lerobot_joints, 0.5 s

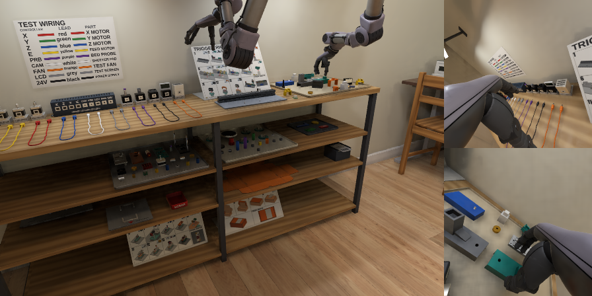R joints 20 23 67 29 -52 -11, 574 -462 919, 0 1 -100, 100 0 0, 57, tips 15 11 124, 24 83 126, 5 83 125, -11 40 66, -27 38 60. L joints 10 16 130 155 106 -144, 473 334 1141, 12 23 -97, -62 -74 -25, 96, tips 15 12 123, 26 -105 124, 5 -106 125, -16 -106 122, -40 -102 103. Torso joints 701. Base. Camera -863 814 1236, 85 -35 -39, -40 -91 -5
{"right_j1.pos": 19.6, "right_j2.pos": 23.2, "right_j3.pos": 67.4, "right_j4.pos": 28.7, "right_j5.pos": -52.2, "right_j6.pos": -10.8, "right_grip.pos": 59, "right_thumb_x.pos": 15.1, "right_thumb_y.pos": 11.2, "right_thumb_z.pos": 124.4, "right_index_x.pos": 23.7, "right_index_y.pos": 82.7, "right_index_z.pos": 125.8, "right_middle_x.pos": 5.0, "right_middle_y.pos": 83.0, "right_middle_z.pos": 125.3, "right_ring_x.pos": -11.3, "right_ring_y.pos": 40.1, "right_ring_z.pos": 66.1, "right_little_x.pos": -27.0, "right_little_y.pos": 37.6, "right_little_z.pos": 59.6, "left_j1.pos": 10.2, "left_j2.pos": 16.3, "left_j3.pos": 130.2, "left_j4.pos": 154.9, "left_j5.pos": 106.0, "left_j6.pos": -143.5, "left_grip.pos": 100, "left_thumb_x.pos": 15.0, "left_thumb_y.pos": 12.0, "left_thumb_z.pos": 123.1, "left_index_x.pos": 25.9, "left_index_y.pos": -105.4, "left_index_z.pos": 124.4, "left_middle_x.pos": 5.0, "left_middle_y.pos": -106.2, "left_middle_z.pos": 125.3, "left_ring_x.pos": -16.1, "left_ring_y.pos": -106.3, "left_ring_z.pos": 121.7, "left_little_x.pos": -39.7, "left_little_y.pos": -102.0, "left_little_z.pos": 103.2, "t1.pos": 701.2, "forward.pos": 0.0, "left.pos": 0.0, "turn_left.pos": 0.0}

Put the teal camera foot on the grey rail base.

{"right_j1.pos": 20.1, "right_j2.pos": 22.9, "right_j3.pos": 66.3, "right_j4.pos": 28.2, "right_j5.pos": -51.2, "right_j6.pos": -11.1, "right_grip.pos": 59, "right_thumb_x.pos": 15.2, "right_thumb_y.pos": 11.1, "right_thumb_z.pos": 124.4, "right_index_x.pos": 23.8, "right_index_y.pos": 82.5, "right_index_z.pos": 125.8, "right_middle_x.pos": 5.0, "right_middle_y.pos": 83.0, "right_middle_z.pos": 125.3, "right_ring_x.pos": -11.2, "right_ring_y.pos": 40.1, "right_ring_z.pos": 65.4, "right_little_x.pos": -26.9, "right_little_y.pos": 37.6, "right_little_z.pos": 58.9, "left_j1.pos": 10.2, "left_j2.pos": 16.4, "left_j3.pos": 130.2, "left_j4.pos": 155.0, "left_j5.pos": 106.1, "left_j6.pos": -143.5, "left_grip.pos": 100, "left_thumb_x.pos": 15.0, "left_thumb_y.pos": 11.9, "left_thumb_z.pos": 123.1, "left_index_x.pos": 25.9, "left_index_y.pos": -105.4, "left_index_z.pos": 124.4, "left_middle_x.pos": 5.0, "left_middle_y.pos": -106.2, "left_middle_z.pos": 125.3, "left_ring_x.pos": -16.1, "left_ring_y.pos": -106.3, "left_ring_z.pos": 121.7, "left_little_x.pos": -39.7, "left_little_y.pos": -102.0, "left_little_z.pos": 103.2, "t1.pos": 701.2, "forward.pos": 0.0, "left.pos": 0.1, "turn_left.pos": 0.0}
